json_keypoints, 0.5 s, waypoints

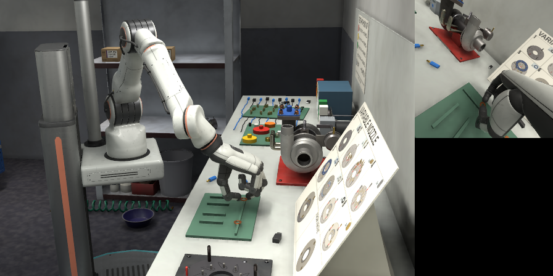R 367 -554 848, 6 0 -100, 100 -6 6, 3, tips 25 49 155, 26 83 157, 9 63 92, -15 60 81, -31 59 74. Base. Camera 27 -1835 1450, 17 94 -30, 98 -19 -3
{"arm": {"points": [359.2, -554.2, 968.2, 355.4, -553.3, 847.8, 378.0, -554.8, 849.2], "thumb": [24.7, 48.9, 154.5], "index": [25.7, 82.5, 157.3], "middle": [9.3, 63.3, 91.7], "ring": [-14.6, 59.6, 81.3], "little": [-30.7, 58.5, 73.8]}, "base": [0.0, 0.0, 0.000]}

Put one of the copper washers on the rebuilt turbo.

{"arm": {"points": [469.4, -459.9, 1082.9, 466.5, -459.9, 962.5, 486.7, -459.4, 963.8], "thumb": [25.1, 52.2, 153.3], "index": [25.9, 79.5, 155.4], "middle": [9.3, 63.4, 91.6], "ring": [-14.8, 59.4, 81.4], "little": [-30.0, 58.2, 74.2]}}
